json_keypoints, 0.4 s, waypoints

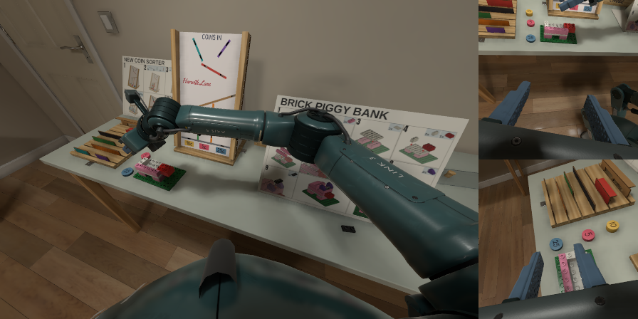R 511 265 151, 38 71 -60, 88 -48 -1, 42. L 229 471 223, 59 -49 -64, -64 -76 -1, 73. Base. Head -5 43. Camera 112 -7 440, 73 -6 -68, -9 -100 0
{"right": {"points": [465.9, 180.3, 222.9, 484.0, 280.0, 151.4, 538.7, 250.4, 151.0]}, "left": {"points": [157.9, 530.3, 299.8, 198.7, 435.7, 222.6, 258.9, 507.0, 223.4]}, "base": [0.0, 0.0, 0.000], "head": [-0.089, 0.752]}

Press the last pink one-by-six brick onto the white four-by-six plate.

{"right": {"points": [450.7, 154.8, 372.9, 482.9, 250.4, 300.9, 532.9, 213.4, 300.9]}, "left": {"points": [157.8, 530.4, 299.8, 198.6, 435.7, 222.5, 258.8, 507.1, 223.3]}, "base": [0.0, -0.2, 0.000]}
